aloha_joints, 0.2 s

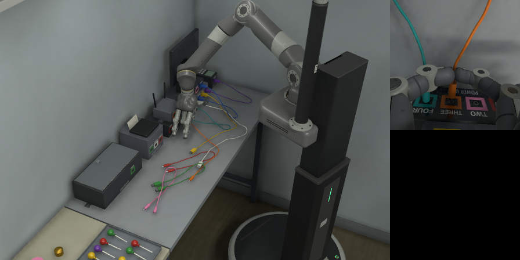R joints 11 67 38 97 -73 50 -68, 574 168 41, -4 -2 -100, -41 91 0, 0, tips 0 -12 159, 30 107 170, 0 8 162, -30 107 170. Torso joints 897. Base. Camera -971 1521 1523, 60 -54 -60, -66 -75 1
[0.190, 1.169, 0.670, 1.687, -1.265, 0.866, -1.182, 0.00, 0.000, -0.012, 0.159, 0.030, 0.107, 0.170, 0.000, 0.008, 0.162, -0.030, 0.107, 0.170, 0.897, 0.000, 0.000, 0.000]

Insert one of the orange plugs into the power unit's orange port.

[0.185, 1.176, 0.671, 1.669, -1.261, 0.874, -1.194, 0.00, 0.000, -0.009, 0.156, 0.030, 0.106, 0.170, 0.000, 0.002, 0.158, -0.030, 0.106, 0.170, 0.897, 0.000, 0.000, 0.000]
